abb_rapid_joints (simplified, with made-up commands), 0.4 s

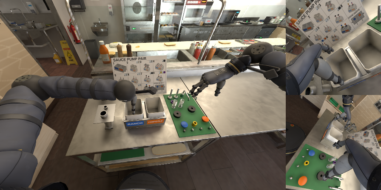R joints 86 63 -70 92 122 -88 -61, 487 -285 234, 0 0 -100, -5 100 0, 96, tips 15 -11 123, 24 103 125, 6 105 125, -10 40 68, -21 39 61. L joints 90 33 -90 125 53 -96 99, 472 77 155, 1 -1 -100, -99 -15 -1, 96, tips 15 10 124, 24 -104 125, 6 -105 125, -10 -40 66, -22 -39 60. Torso joints 651. Base. Camera 132 4 565, 71 4 -71, 6 -100 0
T_ROB_R: MoveAbsJ [85.5,63.4,-70.3,92.0,121.6,-88.4,-60.5], v10, fine, tool0;
T_ROB_R: g_MoveTo 96.0;
T_ROB_R: Set_thumb [15.2,-11.4,123.3];
T_ROB_R: Set_index [23.8,103.4,124.9];
T_ROB_R: Set_middle [5.9,105.3,125.3];
T_ROB_R: Set_ring [-9.9,39.8,67.7];
T_ROB_R: Set_little [-21.3,38.8,60.7];
T_ROB_L: MoveAbsJ [89.8,33.2,-90.1,125.5,52.7,-96.2,99.3], v10, fine, tool0;
T_ROB_L: g_MoveTo 96.0;
T_ROB_L: Set_thumb [14.8,10.2,123.5];
T_ROB_L: Set_index [23.6,-103.9,124.7];
T_ROB_L: Set_middle [5.9,-105.4,125.3];
T_ROB_L: Set_ring [-10.1,-40.0,66.3];
T_ROB_L: Set_little [-21.6,-38.7,59.9];
Set_torso [650.6];
Set_base [0.0,0.0,0.0];

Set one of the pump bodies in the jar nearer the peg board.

T_ROB_R: MoveAbsJ [86.2,63.2,-70.1,91.7,121.8,-89.1,-60.1], v10, fine, tool0;
T_ROB_R: g_MoveTo 61.1;
T_ROB_R: Set_thumb [15.3,10.8,124.3];
T_ROB_R: Set_index [23.8,79.5,125.4];
T_ROB_R: Set_middle [5.8,84.1,125.3];
T_ROB_R: Set_ring [-9.9,39.8,67.0];
T_ROB_R: Set_little [-21.3,38.7,60.2];
T_ROB_L: MoveAbsJ [92.0,44.7,-89.2,130.3,56.3,-81.0,77.6], v150, fine, tool0;
T_ROB_L: g_MoveTo 58.1;
T_ROB_L: Set_thumb [14.9,-13.9,124.4];
T_ROB_L: Set_index [23.6,-80.3,125.4];
T_ROB_L: Set_middle [5.8,-84.2,125.3];
T_ROB_L: Set_ring [-10.1,-40.0,66.4];
T_ROB_L: Set_little [-21.5,-38.9,59.8];
Set_torso [644.6];
